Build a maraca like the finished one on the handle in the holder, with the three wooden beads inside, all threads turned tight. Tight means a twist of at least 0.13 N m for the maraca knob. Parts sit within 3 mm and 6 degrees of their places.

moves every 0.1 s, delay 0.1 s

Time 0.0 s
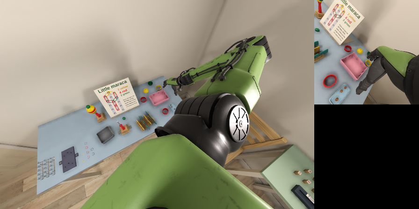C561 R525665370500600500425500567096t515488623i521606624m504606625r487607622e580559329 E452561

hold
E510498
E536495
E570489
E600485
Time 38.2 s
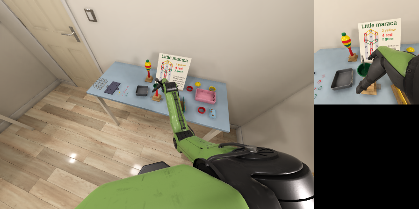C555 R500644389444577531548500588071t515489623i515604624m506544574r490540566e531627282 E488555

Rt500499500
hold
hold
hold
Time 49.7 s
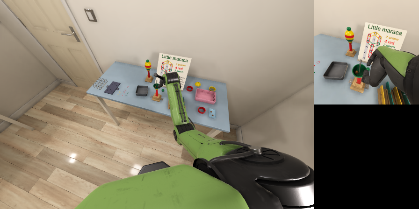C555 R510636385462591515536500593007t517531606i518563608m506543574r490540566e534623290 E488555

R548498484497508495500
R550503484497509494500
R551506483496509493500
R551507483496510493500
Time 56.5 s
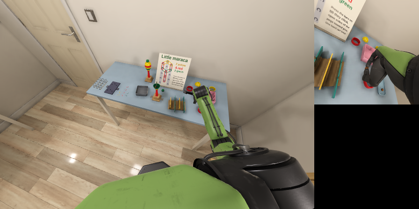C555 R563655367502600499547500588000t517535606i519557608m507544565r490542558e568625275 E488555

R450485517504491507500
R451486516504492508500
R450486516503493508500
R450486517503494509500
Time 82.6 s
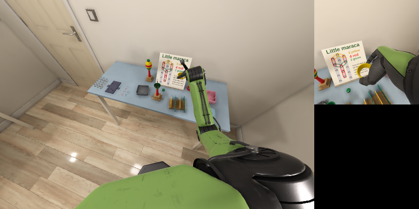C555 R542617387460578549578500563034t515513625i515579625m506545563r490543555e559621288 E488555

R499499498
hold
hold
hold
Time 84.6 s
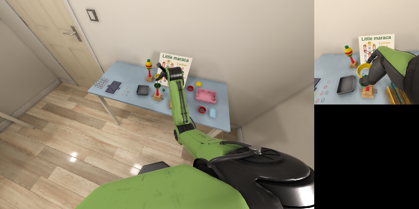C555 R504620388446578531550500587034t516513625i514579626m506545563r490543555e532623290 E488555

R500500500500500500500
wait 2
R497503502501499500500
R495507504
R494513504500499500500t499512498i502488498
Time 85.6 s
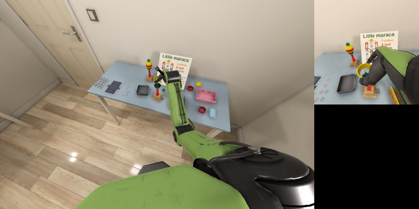C555 R501629390445578531548500587034t515512624i515578625m506545563r490543555e531624287 E488555

R501524499
R501518500
R500514500
R500508500
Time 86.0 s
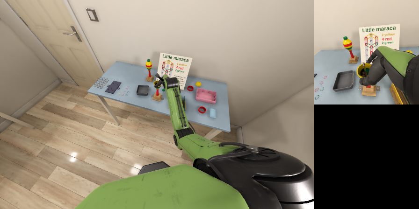C555 R501639390445577531548500587034t515512624i515578625m506545563r490543555e532626284 E488555

R500504500
hold
hold
Rt501510499i501491499
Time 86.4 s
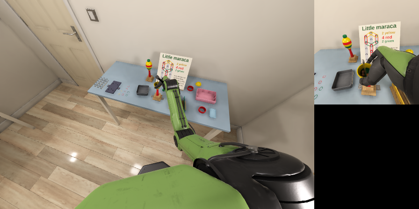C555 R501640390445577531548500587035t515512624i515579625m506545563r490543555e532626284 E488555

R500499500t500503500i500497500
R500498500t500499500i500501500
Rt500498500i500502500
Rt500497500i500503500
Rt500496500i500504500
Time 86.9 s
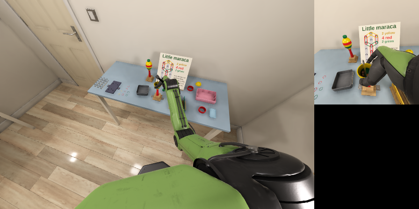C555 R502640390445577531548500587039t515509624i515582625m506545563r490543555e532626284 E488555

Rt500494500i500507500m500499505r500498504
Rt500496500m500499506r500499505
Rm500500506r500500506
R501498499m500500506r500499506
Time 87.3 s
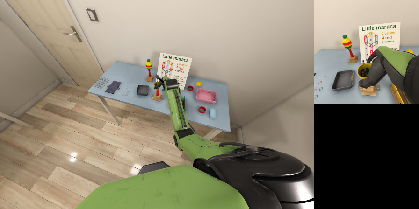C555 R502640390445577531548500587046t515505624i515588625m506544569r490542561e532626284 E488555

R508488495500502500500m500500505
R516479490500503500500m500500504r500499503
R526474482499505499500m500500502
R534477475499507499500r500500501
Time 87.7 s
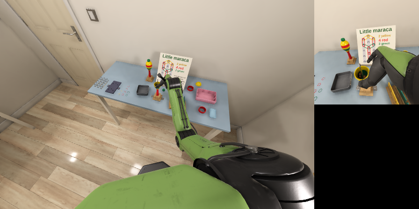C555 R510631385447578533553500585046t515505624i515588625m506544574r490541565e536627283 E488555

R541487470499509499500
R545499468499510498500
R547507469498511498500
R548512471498512498500
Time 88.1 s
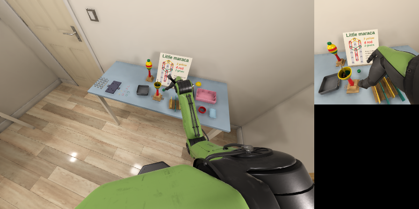C555 R526630374453580539564500577046t515505624i515588625m506544574r490541566e551631274 E488555

R548515473498512499500
R548517474498512499500
R548519476499512499500
R548520477499512499500
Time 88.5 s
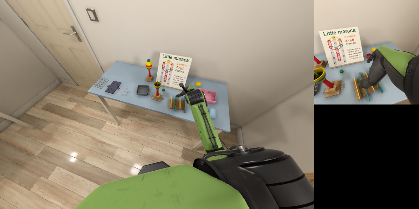C555 R546637363462581545576500565046t515505624i515588625m506544574r490541566e571629262 E488555

R548522479498512499500
R548523480498511499500
R548524481499510499500
R547525481499509499500
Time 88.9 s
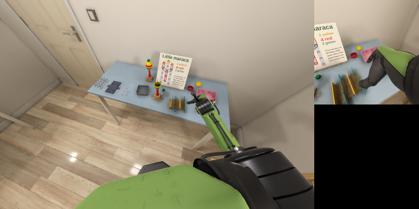C555 R569648353471582549586500551046t515505624i515588625m506544574r490541566e589621251 E488555

R544525484498508499500
R540524487498506499500
R533521490499504499500
R528519492
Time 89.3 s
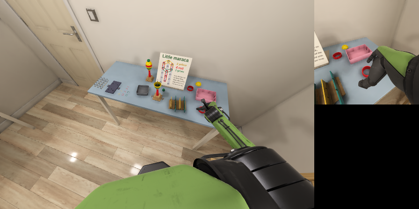C555 R583657349476583549590500544046t515505624i515588625m506544574r490541566e600612245 E488555

R521517494
R515514497
R508509500
hold
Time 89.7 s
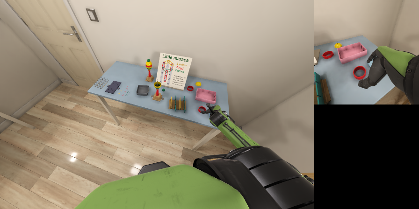C555 R590663347476584549590500544046t515505624i515588625m506544574r490541566e603609243 E488555

R500501500
hold
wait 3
R502509508500499500500
R504519516500498500500
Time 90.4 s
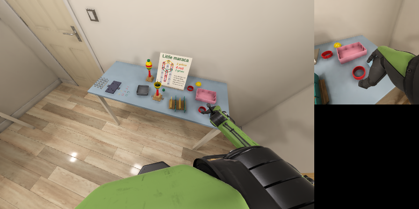C555 R590663347476584549590500544046t515505624i515588625m506544574r490541566e602610244 E488555

R501524519500497500500
R497523516500495499500
R495518511500496499500
R496513508500497500500t500505500i500496500
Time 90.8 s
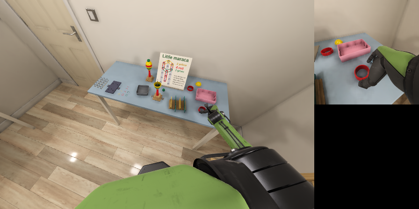C555 R590673354473584547587500549046t515505624i515588625m506544574r490541566e593618248 E488555

R498507505t500506500i500495500
R500503502t500506500i500495500
Rt500505500i500495500
Rt500504500i500495500
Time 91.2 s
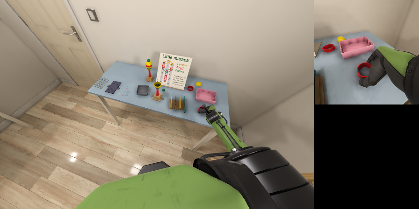C555 R589676356472584547586500550038t515511624i515583625m506544574r490541566e592619249 E488555

Rt500504500i500495500
Rt501500500i500499500
Rt501505500i501495500m500500499
Rt500509499i501491499m500500497r500500497
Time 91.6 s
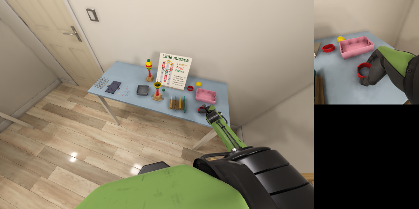C555 R589676356472584547586500550035t515512624i515580625m506544574r490541566e592619249 E488555

Rt500512499i501489499
Rm500500497r500500497
Rt501513499i501488499m500500497r500500497
Rm500500497
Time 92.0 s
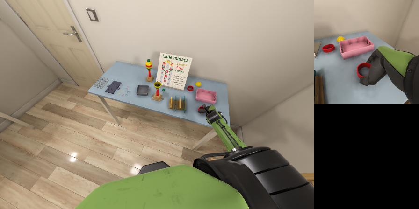C555 R589676356472584547586500550033t515514624i515579625m506544569r490541561e592619249 E488555

Rm500500497r500500497
R499498500
R496487502500502500500t500512499i501487498m500500497r500501497
R491475504500504500500
R479467509500502500500m500500497r500501498
